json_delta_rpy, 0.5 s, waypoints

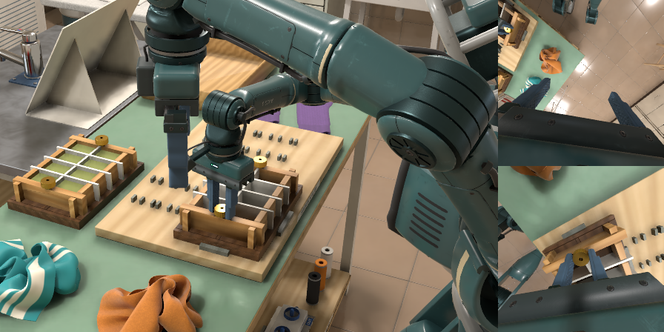R 408 -256 102, 0 0 -100, 77 -63 0, 28. L 469 117 447, 0 0 -100, 0 100 0, 110. Base. Camera 438 844 867, -6 -85 -52, -100 5 3

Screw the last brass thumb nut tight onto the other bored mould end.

{"right": {"rotation": {"roll": 0.3, "pitch": 0.3, "yaw": -59.2}, "grip": 0.00}, "left": {"position": {"x": 0.0, "y": 0.1, "z": -0.1}}}
